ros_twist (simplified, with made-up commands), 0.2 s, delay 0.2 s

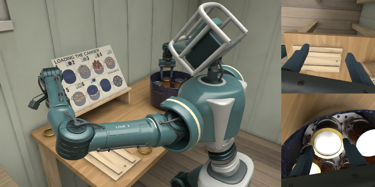R 545 -507 164, 0 -1 -100, -69 -72 1, 58. L 440 398 261, 0 0 -100, 99 -17 0, 74. Base. Camera -247 755 765, 56 -69 -45, -77 -64 1

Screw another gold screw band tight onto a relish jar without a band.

right_twist: {linear: {x: -0.005, y: -0.002, z: -0.059}, angular: {x: 0.00, y: 0.01, z: -0.95}}
right_gripper: {position: 0.058}
left_twist: {linear: {x: 0.000, y: 0.000, z: 0.000}, angular: {x: 0.00, y: 0.00, z: 0.00}}
left_gripper: {position: 0.074}
cmd_vel: {linear: {x: 0.000, y: 0.000}, angular: {z: 0.00}}
